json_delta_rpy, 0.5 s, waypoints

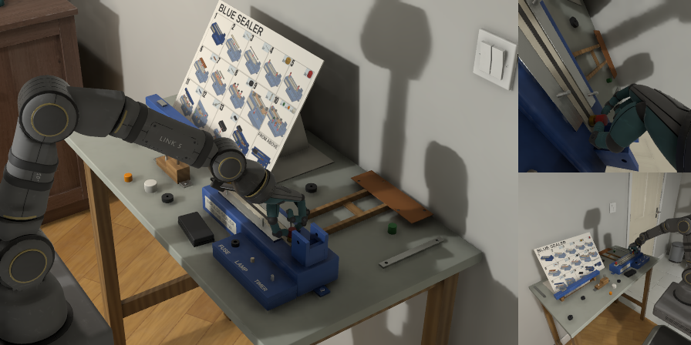R 529 -145 74, 5 -33 -94, 100 2 5, 8, tips 15 24 91, 16 51 93, 6 38 53. Base. Camera -208 -1176 1018, 45 71 -54, 84 -54 0

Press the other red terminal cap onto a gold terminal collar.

{"arm": {"position": {"x": -0.5, "y": -0.4, "z": 13.9}, "grip": 0.16, "thumb": {"thumb_x": -1.2, "thumb_y": -2.0, "thumb_z": 0.0}, "index": {"index_x": -1.0, "index_y": 6.6, "index_z": -0.5}, "middle": {"middle_x": 0.0, "middle_y": -1.3, "middle_z": 8.3}}, "base": {"forward": -0.1, "left": 0.1, "turn_left": 0.0}}
